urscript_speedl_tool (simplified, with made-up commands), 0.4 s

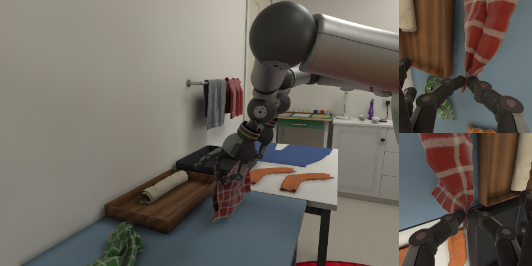R 172 286 993, -42 89 20, -80 -46 38, 0, tips 0 -9 146, 23 78 145, 0 8 148, -23 84 143. L 65 285 777, -42 88 20, 80 47 -38, 0, tips 0 11 146, 23 -78 145, 0 -7 148, -23 -77 145. Camera 448, 0 19 98, 100 0 0

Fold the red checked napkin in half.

right: speedl(in_tool([-0.004, 0.016, 0.001, -0.08, 0.01, 0.03]), a=5)
right: rq_move(255)
right: set_thumb([0.000, 0.000, 0.000])
right: set_index([0.000, 0.000, 0.000])
right: set_middle([0.000, 0.000, 0.000])
right: set_ring([0.000, 0.000, 0.000])
left: speedl(in_tool([0.000, -0.019, 0.003, 0.07, 0.00, 0.02]), a=5)
left: rq_move(255)
left: set_thumb([0.000, 0.000, 0.000])
left: set_index([0.000, 0.000, 0.000])
left: set_middle([0.000, 0.000, 0.000])
left: set_ring([0.000, 0.000, 0.000])
